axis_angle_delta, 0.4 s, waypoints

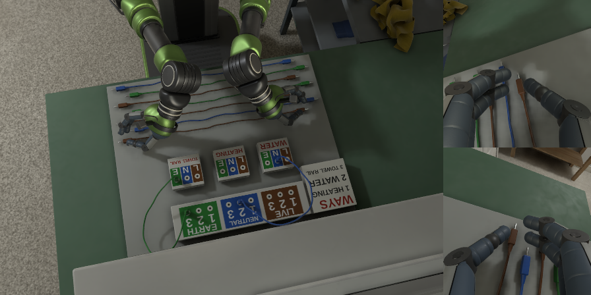R 559 -262 58, 1 -81 -59, -92 -24 32, 16, tips 0 -17 145, 12 16 147, -12 16 147. L 560 214 58, 0 81 -59, 91 -24 -33, 16, tips 0 17 145, 12 -16 146, -12 -17 147. Base. Camera 899 -114 992, -27 9 -96, 20 98 4

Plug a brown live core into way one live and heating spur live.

right position: 0.1 0.0 -3.1; rotation: 0.36 0.93 0.02 0.5; gripper: 1.6; thumb: 0.0 0.1 -0.1; index: 0.0 0.0 0.0; middle: 0.0 0.0 0.0
left position: 0.0 0.6 -3.0; rotation: 0.42 -0.14 0.90 1.1; gripper: 1.6; thumb: 0.0 0.0 0.0; index: 0.0 0.0 0.0; middle: 0.0 0.0 0.0
base: 0.0 0.0 0.0
